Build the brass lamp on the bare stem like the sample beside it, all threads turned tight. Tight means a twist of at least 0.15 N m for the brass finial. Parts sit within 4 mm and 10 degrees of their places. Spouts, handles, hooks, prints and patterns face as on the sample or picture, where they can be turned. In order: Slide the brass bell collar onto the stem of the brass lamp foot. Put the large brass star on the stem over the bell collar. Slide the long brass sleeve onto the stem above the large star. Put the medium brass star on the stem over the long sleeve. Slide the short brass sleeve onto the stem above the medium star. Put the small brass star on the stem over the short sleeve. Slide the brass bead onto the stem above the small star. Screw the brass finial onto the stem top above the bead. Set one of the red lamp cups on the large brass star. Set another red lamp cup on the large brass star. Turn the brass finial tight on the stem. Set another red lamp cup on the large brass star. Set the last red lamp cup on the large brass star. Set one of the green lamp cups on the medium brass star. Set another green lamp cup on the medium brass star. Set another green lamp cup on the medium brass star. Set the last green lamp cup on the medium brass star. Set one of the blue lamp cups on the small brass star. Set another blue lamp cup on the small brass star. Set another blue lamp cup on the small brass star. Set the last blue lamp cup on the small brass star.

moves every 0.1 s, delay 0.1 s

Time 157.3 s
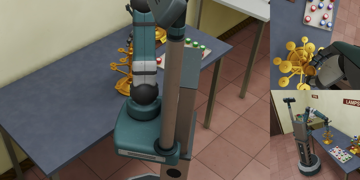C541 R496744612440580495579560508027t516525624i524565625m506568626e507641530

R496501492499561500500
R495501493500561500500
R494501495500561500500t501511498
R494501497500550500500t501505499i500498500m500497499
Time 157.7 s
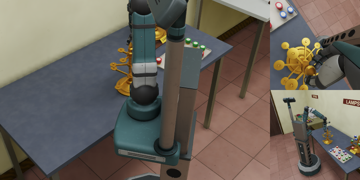C541 R496744611458580543556560443027t516525624i524566625m506568626e506640526

R495501498500535500500t500499500i500501500m500501500
R497501499500519500500t500498500i500502500m500503500
R499501500500508500500t500496500i500505500m500505500
Rt500493500i500510500m500507500
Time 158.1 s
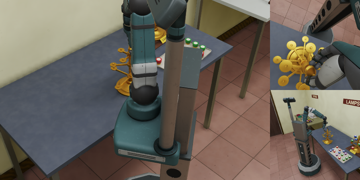C541 R495744610480580557526560425029t516524625i524567626m506569626e505640525

Ri499510500
Rt500497500i499505500m500503500
hold
R500499500500492500500
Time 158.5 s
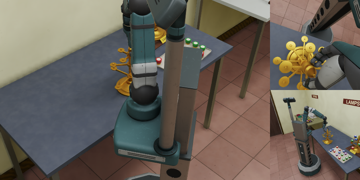C541 R495744611481580557525560424043t516518625i524576626m506576626e505640526

R503499502500470500500i500499500
R505498503500450500500
R506498505500441500500
R504499506500439500500
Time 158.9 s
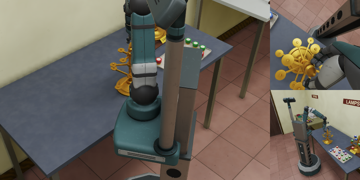C541 R495743611456580541558560446043t516518625i523575626m506576626e506640526

R503500506500439500500
R501500507500439500500
R499500507500438500500
R498500507500439500500
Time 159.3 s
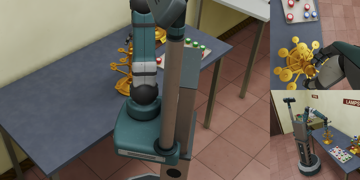C541 R496743612440580491579560511043t516518625i524575626m506576626e507642533

R497500506500439500500t499500500
R495499505501439500500
R494500503501439500500
R493500502500439500500
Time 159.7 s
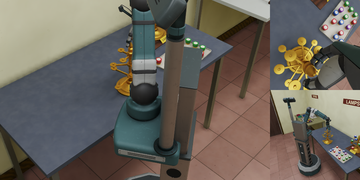C541 R495743613469580448541560569043t515518625i524575626m506576626e506644539

R493500501500439500500
R493500500500439500500
R494500497500439500500
R494500496500439500500
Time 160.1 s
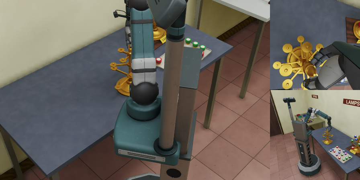C541 R494743613522580444471560575043t515518625i524575626m506576626e504646542

R495500495500439500500
R496500495500439500500
R498499494500440500500
R499500493500440500500
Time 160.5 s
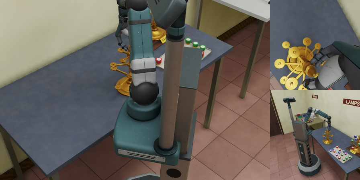C541 R494743612555580476427560533043t515518625i524575626m506576626e502645540

R500500492500439500500
R502500493499439500500
R504500494499439500500
R505500495500439500500
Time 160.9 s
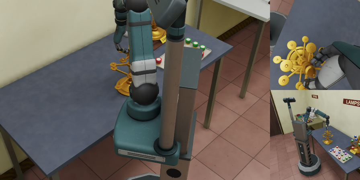C541 R494743611550580533433560456043t515518625i524575626m506576626e502642532

R506501496500439500500
R506501497500444500500t500509500i500491500m500491500
R504501499500459500500t500512500i500487500m500487500
R502501500500474500500t500509500i500491500m500491500
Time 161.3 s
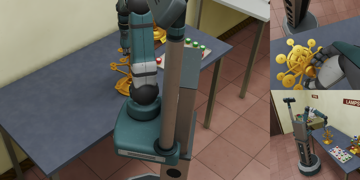C541 R495744610509580560487560421035t515522625i524571626m506572626e504640527

R501500500500488500500t501504499i500498499m500498499
Rt500508498i499499499m500498498
Rt500509497i499498498m500497497
Rt500512498i499494499m500493498
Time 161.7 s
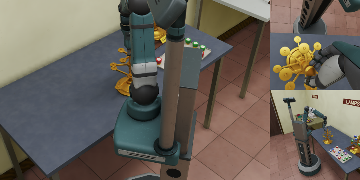C541 R495744610500580560500560420029t515525625i524568626m506570626e504640526

R499500500500507500500t500512498i500493499m500492498
R496500501500528500500
R494501502500547500500t501512497
R494501504500556500500
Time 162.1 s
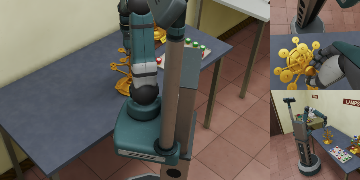C541 R494744610516580558479560423027t515525625i524566626m507569626e503641529

R495501505500558500500
R496501506500558500500
R497501507501557500500
R499501507501557500500
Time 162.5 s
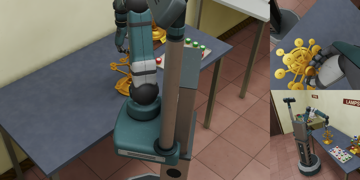C541 R494744611554580526429560464027t515525625i524566626m507569626e501643535

R501501507501557500500
R502501507500557500500
R504500506500558500500
R505501505500558500500
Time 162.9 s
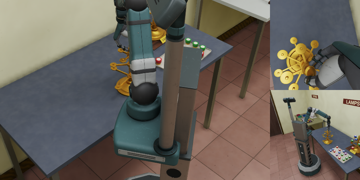C541 R493744612556580478426560529027t515525625i524566626m507569626e502646541

R506501504500558500500
R507501502500557500500
R507501501500557500500
R508501499500557500500
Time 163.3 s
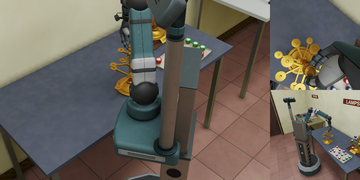C541 R494744613527580446464560572027t515525625i524566626m507569626e504646542

R508501498499558500500
R507501496499558500500
R506501495499557500500
R505501493500558500500
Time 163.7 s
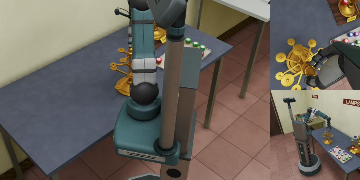C541 R495744613478580444530560574027t515525625i524566626m507569626e506645540

R504501492500558500500
R502501492499557500500
R501501492499557500500
R499501492499557500500
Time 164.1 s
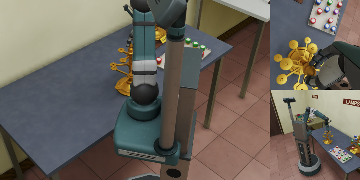C541 R496744612442580486577560520027t515525624i524566626m507569626e507641531

R497501492499557500500
R496501493499557500500
R495501494500557500500
R494501495500558500500
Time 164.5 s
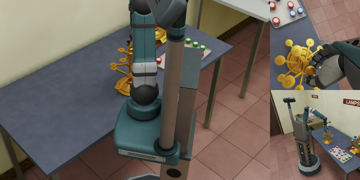C541 R496744611450580534566560455027t515525624i524566626m507570626e506640526

R493501496500551500500
R495501498500529500500
R498501500500510500500
Rt503512497m499493498
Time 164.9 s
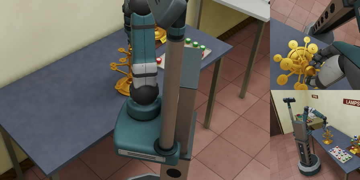C541 R495744610477580555531560426027t514525624i524566626m507569626e505640526

hold
R498500500t502508498i499497499m499495499
Rt500502500i500499500m500499500
R499499500t500498500i500502500m500502500
Rt500496500i500504500m500504500
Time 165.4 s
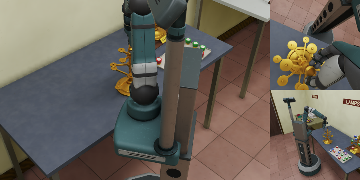C541 R495744610477580555530560426029t514524625i525566626m507570626e505640526

Rt500494500i500509500m500507500
R499500500t500491500i500513500m500508500
R499496500t501493500i499510500m499505500
R500483500t501496500i499504500
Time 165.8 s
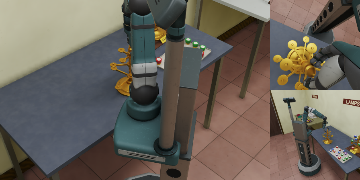C541 R495743611477580556531560426047t514516625i525579626m507578626e505640525

R501471500500499500500
R504467501501497500500
R508473503501494500500t500502500i500497500m500498500
R514486506502489500500
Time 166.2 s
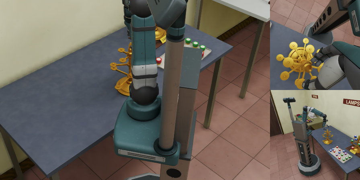C541 R496732611475579556533561428048t515515625i524579626m506578626e506639521

R519499509503485500500
R520509512503483499500
R519513513504482499500
R517514515504482499500
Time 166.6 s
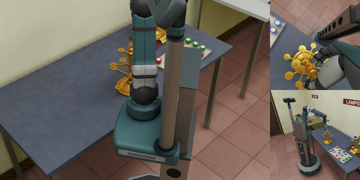C541 R504733615462577551550564441044t515517625i524576626m506576626e508639522

R515513516504482498500
R514513517504482498500
R513513516504482498500
R513512516504482497500
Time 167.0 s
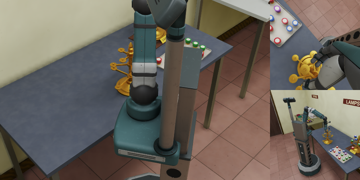C541 R510738622451576543565564461044t515517625i524576626m506576626e510641529

R513512517504482497500
R513512517503482497500
R513512516503482496500
R513512515504482496500
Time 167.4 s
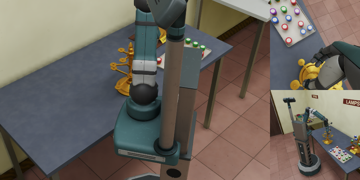C541 R515744629445577532576562483044t515517625i524576626m506576626e512643536

R512512514504482496500
R512512515503482496500
R512512515503483495500
R512512515503483495500
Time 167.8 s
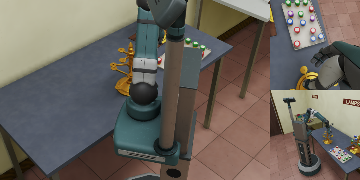C541 R520749635443579521582557507044t515517625i524576626m506576626e514646543

R512512514503482495500
R512511515503482495500
R510510513502485495500
R505506507501491497500
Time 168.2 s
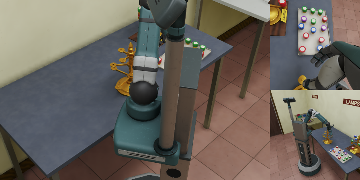C541 R524754640445583509581551529044t515517625i524576626m506576626e517650549

hold
hold
hold
R505504506501493498500
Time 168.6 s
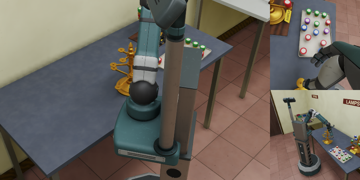C541 R525754641445583508581550532044t515517625i524576626m506576626e517651550

R508509512502486495500
R510511515502483494500
R510511515502483494500
R509511514502482494500
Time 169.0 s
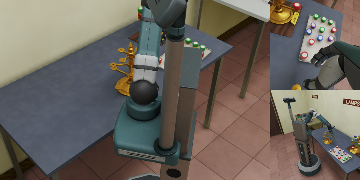C541 R529759646451587498575543551044t515517625i524576626m506576626e519655555

R509511514502482493500
R509510514502483493500
R509510514502483493500
R509510514502483493500
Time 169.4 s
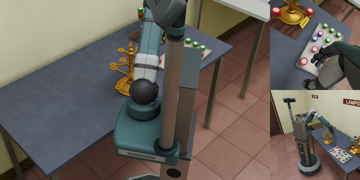C541 R533763651462592489563535570044t515517625i524576626m506576626e521660561

R509510513502483493500
R509510513502483493500
R509510513502483492500
R509510513502483492500
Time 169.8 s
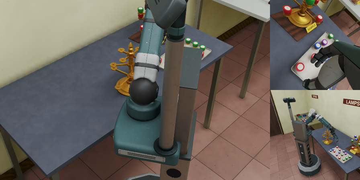C541 R538768657476596483546527585044t515517625i524576626m506576626e523665566

R508511513501483492500
R508512512501483492500
R508511513502483492500
R508511513502484492500
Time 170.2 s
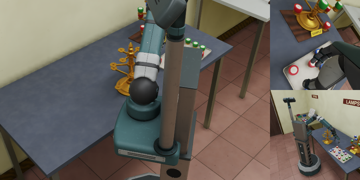C541 R541772662490598480529522593044t515517625i524576626m506576626e524669569

R508512512501484492500
R508512512501483491500
R508511512502483491500
R508510511501484491500
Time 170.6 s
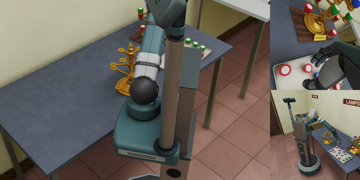C541 R546778668510598482505518598044t515517625i524576626m506576626e525677574

R508510511501484491500
R508510512501484491500
R508511512501484491500
R508515511501485491500
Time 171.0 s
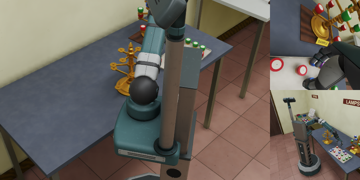C541 R550781672525596486486518598044t515517625i524576626m506576626e526681577

R507520510501486491500
R505526507501490493500
R503528504501494496500
R501519501
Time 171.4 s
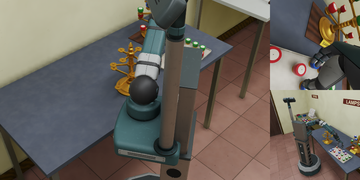C541 R553792676538592493471519594044t515517625i524576626m506576626e527691581

hold
R500500500500500500500
hold
hold
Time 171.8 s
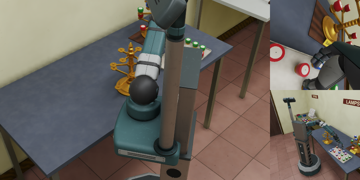C541 R553794676538592493470519594044t515517625i524576626m506576626e527692582

R500510500
R499520499
R499522499
R500518500t500506500i500494500m500494500
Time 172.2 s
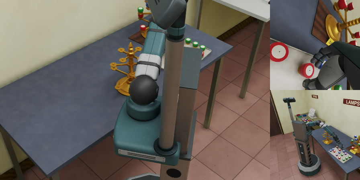C541 R553799676538592493470519594044t515517625i524576626m506576626e527694582

R500511500t500511500
R500505500t500510500i500493500m500494500
Rt500504500i500494500m500494500
Rt501505499i499495499m500496499
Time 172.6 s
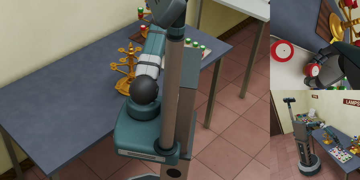C541 R553803676538592493470519594033t515523625i524571626m506571626e528698584

Rt502513497i499492498m500493497
Rt502521494i499490497m500491496
R500498500
R500486500t502521494i499489497m499490497
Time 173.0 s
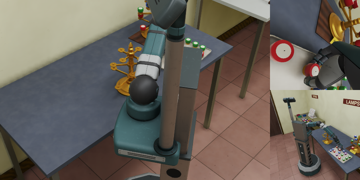C541 R553803676538592493470519594030t515524625i524569626m507569625e528698584

R498473499i498488497
R489466497500498500500
R478466495500496500500
R465469492500495500500
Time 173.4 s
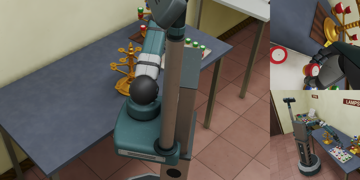C541 R548791675538592494468519593030t515524624i524569626m506569625e525688580

R456473490500494500500
R451477488500492500500
R449479487499492500500
R449482486499492500500
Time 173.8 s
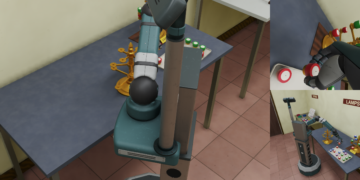C541 R529780671539592499458519589030t515524624i524569626m506569625e516675575

R448484485500491500500
R447486483500491500500
R447487481499491500500
R448490479499491500500
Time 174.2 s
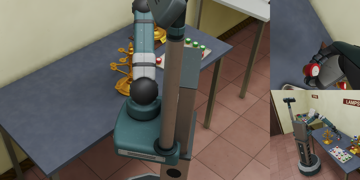C541 R507774664539592504447519582030t515524624i524569626m506569625e507667569

R448493477500491500500
R449497475500491500500
R450499472499491500500
R453502468499491500500
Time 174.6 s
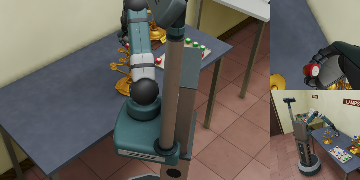C541 R486773654538592509436519574030t515524624i524569626m506569625e499661563

R458505462500491500500t501520494
R467507456500492500500
R476509453500493500500
R486512459500495500500
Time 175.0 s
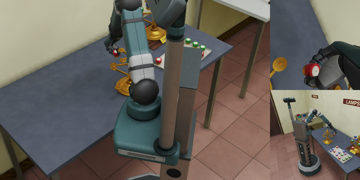C541 R473775639537592513428519567030t515524624i524569626m506569625e494657558

R494514469
R498510483
R499504494499500500500
hold
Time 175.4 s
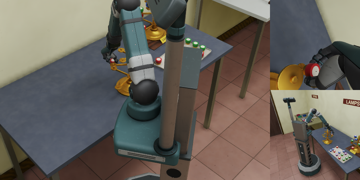C541 R471779628536592515425519564030t515524624i524569626m506569625e492655554

hold
R501505501
R501510501
R501512501
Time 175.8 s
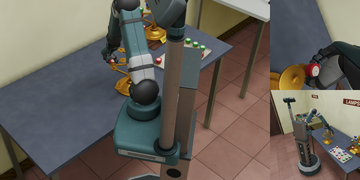C541 R471782628536592514426519564030t515524624i524569626m506569625e492656555

R500510501
R500506500
hold
hold
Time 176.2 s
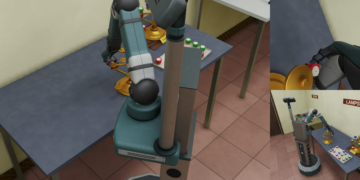C541 R471784629536592514426519564030t515524624i524569626m506569625e491657557

R502500502500501500500
R503500504
R503500505500501500500
R503500505
hold
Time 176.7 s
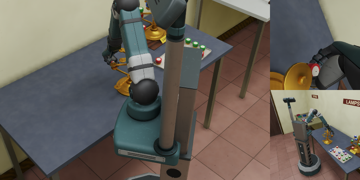C541 R472784630536592514426519565030t515524624i524569626m506569625e492658558

hold
hold
R499500500t500510498i499494499m500495499
R499499499t501500500i500499500m500499500
R498499497t500498500i500502500m500502500
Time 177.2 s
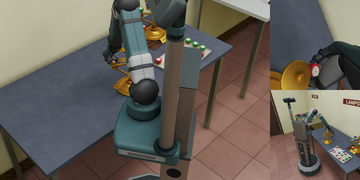C541 R472784630536592514426519565030t515523624i524569626m506569626e492658557

R498500497t500496500i500504500m500504500
R498500498t500491500i500511500m500511500
R499498499t500491500
R500488499t500495500i500506500m501506500
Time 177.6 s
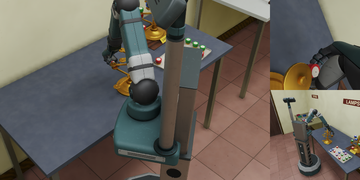C541 R471784629536592514426519565044t515517624i524576626m506576626e492657557

R499477500500499500500
R492471503500498500500
R484469507501497500500t500503500i500499500m500499500
R482462510501497500500t500508499i499497499m500497499
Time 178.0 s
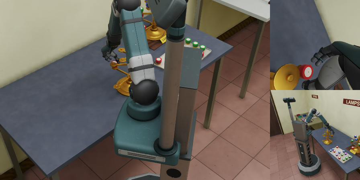C541 R469774630536592515425519563051t515514624i524580626m507580626e492653551

R485454511502497500500t500503500i500497500
R498449507503499500500t500507499i500496499m500496499
R512449502503501500500t500498500i500499500m500499500
R524451497503504500500
